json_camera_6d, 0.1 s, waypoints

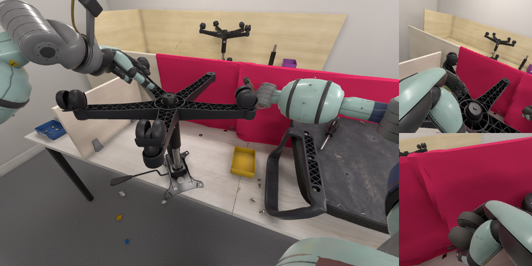R 207 -117 758, -42 30 86, 77 -38 51, 27, tips 15 30 122, 23 80 126, 6 64 123, -10 44 57. L -136 -139 428, 66 35 67, 42 57 -71, 74, tips 15 -3 124, 24 -90 125, 6 -94 125, -10 -40 66. Camera 646, 1 -78 -63
{"right": {"position": [0.207, -0.117, 0.758], "rotation": [-0.480, -0.874, 0.069, 0.770, -0.383, 0.511], "gripper": 0.027, "thumb": [0.015, 0.030, 0.122], "index": [0.023, 0.080, 0.126], "middle": [0.006, 0.064, 0.123], "ring": [-0.010, 0.044, 0.057]}, "left": {"position": [-0.136, -0.139, 0.428], "rotation": [0.628, -0.744, -0.227, 0.419, 0.569, -0.707], "gripper": 0.074, "thumb": [0.015, -0.003, 0.124], "index": [0.024, -0.090, 0.125], "middle": [0.006, -0.094, 0.125], "ring": [-0.010, -0.040, 0.066]}}

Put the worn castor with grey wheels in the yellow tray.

{"right": {"position": [0.235, -0.059, 0.788], "rotation": [-0.424, -0.893, 0.154, 0.847, -0.330, 0.416], "gripper": 0.013, "thumb": [0.015, 0.065, 0.105], "index": [0.022, 0.067, 0.124], "middle": [0.006, 0.050, 0.118], "ring": [-0.010, 0.042, 0.056]}, "left": {"position": [-0.139, -0.136, 0.422], "rotation": [0.621, -0.750, -0.228, 0.419, 0.563, -0.712], "gripper": 0.073, "thumb": [0.015, -0.003, 0.125], "index": [0.024, -0.090, 0.125], "middle": [0.006, -0.090, 0.125], "ring": [-0.010, -0.040, 0.066]}}
